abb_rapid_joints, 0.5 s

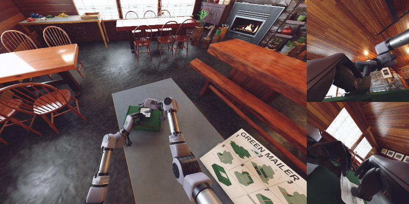R joints 46 -15 59 52 -73 -66, 665 78 908, 17 52 -84, 25 80 54, 28, tips 15 27 124, 23 70 125, 5 70 125, -13 71 122, -33 71 109. L joints 12 5 86 120 -41 -82, 604 73 918, 58 -79 -20, -40 -7 -92, 0, tips 16 -44 123, 21 -54 125, 5 -50 125, -10 -43 119, -28 -48 109. Torso joints 401. Base. Head 1 50. Camera 237 1 1511, 64 1 -77, 1 -100 0
T_ROB_R: MoveAbsJ [45.9,-15.2,58.9,51.7,-72.5,-66.1], vmax, fine, tool0;
T_ROB_R: g_MoveTo 28.4;
T_ROB_R: Set_thumb [14.8,26.9,123.7];
T_ROB_R: Set_index [22.6,70.4,125.2];
T_ROB_R: Set_middle [5.0,70.3,125.5];
T_ROB_R: Set_ring [-12.9,70.9,121.6];
T_ROB_R: Set_little [-33.1,71.1,109.3];
T_ROB_L: MoveAbsJ [12.1,4.8,86.5,120.5,-41.2,-81.7], vmax, fine, tool0;
T_ROB_L: g_MoveTo 0.0;
T_ROB_L: Set_thumb [16.5,-43.5,122.7];
T_ROB_L: Set_index [21.0,-53.8,125.4];
T_ROB_L: Set_middle [5.0,-49.9,124.6];
T_ROB_L: Set_ring [-10.4,-42.6,118.8];
T_ROB_L: Set_little [-28.2,-47.8,109.4];
Set_torso [401.5];
Set_base [0.0,0.0,0.0];
Set_head [0.6,50.0];

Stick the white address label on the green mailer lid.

T_ROB_R: MoveAbsJ [45.5,-15.2,58.6,51.8,-72.3,-66.4], vmax, fine, tool0;
T_ROB_R: g_MoveTo 40.0;
T_ROB_R: Set_thumb [17.2,14.9,125.9];
T_ROB_R: Set_index [22.5,70.1,125.3];
T_ROB_R: Set_middle [5.0,70.4,125.0];
T_ROB_R: Set_ring [-12.9,71.7,121.6];
T_ROB_R: Set_little [-33.1,71.0,109.3];
T_ROB_L: MoveAbsJ [12.2,4.8,86.4,120.5,-41.2,-81.9], vmax, fine, tool0;
T_ROB_L: Set_thumb [18.6,-65.5,112.8];
T_ROB_L: Set_index [19.0,-32.9,115.5];
T_ROB_L: Set_middle [5.0,-40.8,119.5];
T_ROB_L: Set_ring [-10.5,-42.4,118.7];
T_ROB_L: Set_little [-28.1,-48.4,109.4];
Set_base [-0.2,-0.1,0.0];
